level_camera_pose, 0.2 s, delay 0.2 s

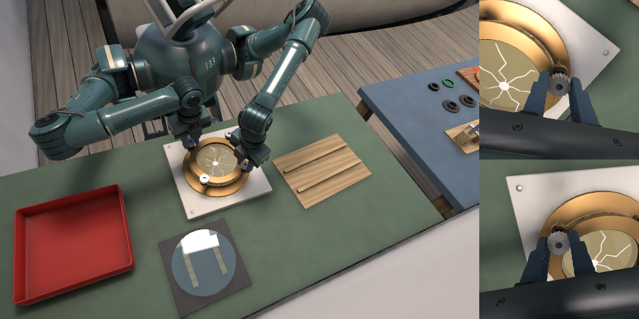R -70 701 499, 0 100 0, 85 0 53, 26. L 98 703 431, 0 100 0, 69 0 -72, 27. Base. Camera 1652, 10 84 53, 99 -11 0
R483675375500600500585500553026 L524676358500600500569500428027 B500500500

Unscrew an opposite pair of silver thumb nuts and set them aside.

R477671377500600500557500582016 L533672355500600500533500405017
